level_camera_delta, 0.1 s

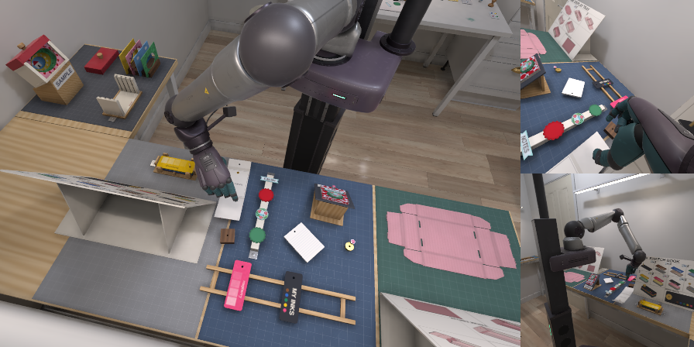R -51 657 384, 28 96 3, 36 -8 -93, 35, tips 15 13 125, 15 81 126, 6 44 74, -10 40 66, -21 39 59. Base. Camera 1644, 4 83 55, 100 -4 0

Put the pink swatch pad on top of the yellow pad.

R547491441500479503499t500500500i500501500m500500500r500500500l500500500 B500500500
